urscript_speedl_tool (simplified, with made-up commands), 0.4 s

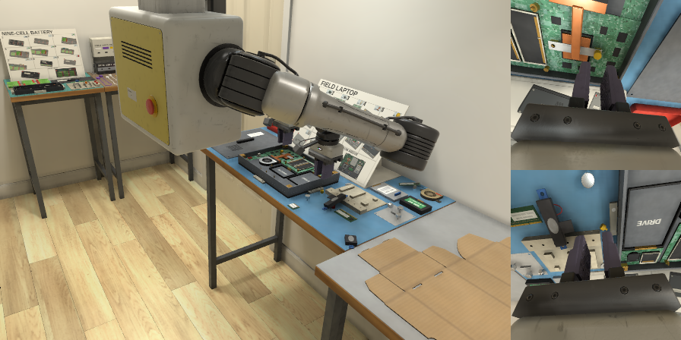R 229 541 1109, 0 100 0, -61 0 79, 19. L 129 548 1388, 0 100 0, -56 0 83, 17. Base. Camera 624, 1 44 90, 100 -3 0

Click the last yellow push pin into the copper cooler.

right: speedl(in_tool([-0.003, 0.012, 0.053, 0.00, -0.01, -0.18]), a=5)
right: rq_move(202)
left: speedl(in_tool([0.000, 0.000, 0.000, 0.00, 0.00, 0.00]), a=5)
left: rq_move(208)
set_base([0.000, 0.000, 0.000])
